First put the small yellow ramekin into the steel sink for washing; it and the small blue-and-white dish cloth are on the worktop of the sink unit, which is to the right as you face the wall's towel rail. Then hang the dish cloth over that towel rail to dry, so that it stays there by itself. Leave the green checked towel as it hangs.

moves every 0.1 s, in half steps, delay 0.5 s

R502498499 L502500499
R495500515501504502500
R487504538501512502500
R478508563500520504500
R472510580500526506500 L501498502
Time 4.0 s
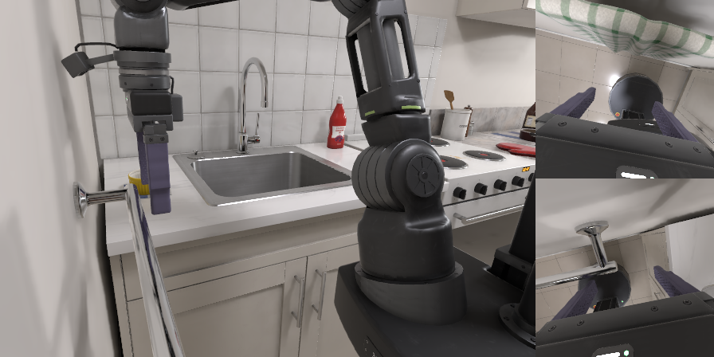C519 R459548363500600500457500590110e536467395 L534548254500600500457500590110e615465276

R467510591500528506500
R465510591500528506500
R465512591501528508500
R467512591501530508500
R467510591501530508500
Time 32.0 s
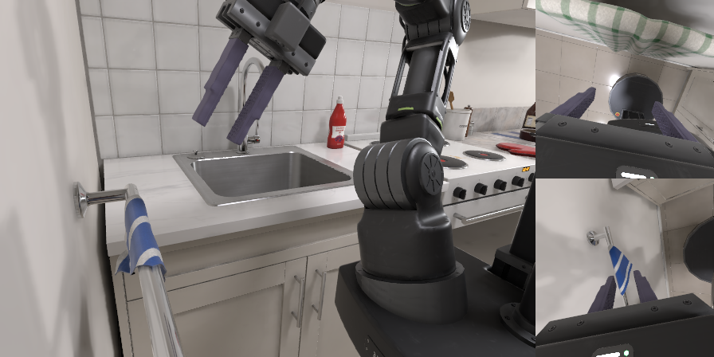C519 R485519343454586478578551538040e576478414 L535548254500600500457500590110e615465276

hold
hold
hold
hold
hold
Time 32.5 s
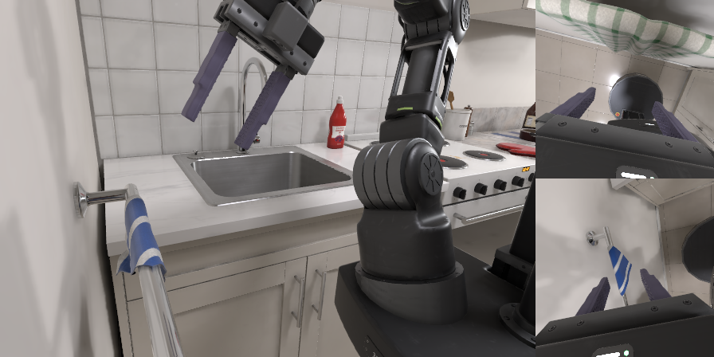C519 R485519343455587479578550538060e576478414 L535548254500600500457500590110e615465276

hold
hold
hold
hold
hold
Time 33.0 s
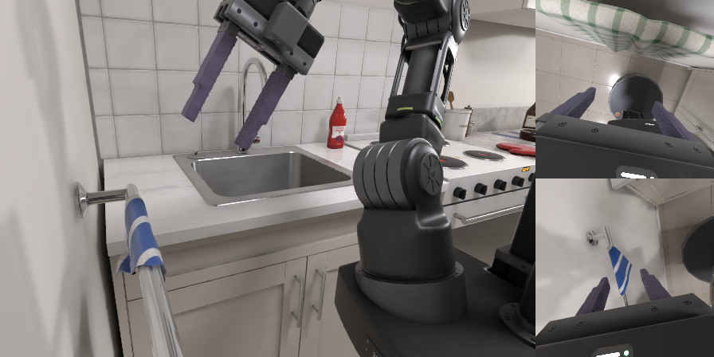C519 R485519343455587479578550538060e576478414 L535548254500600500457500590110e615465276

done
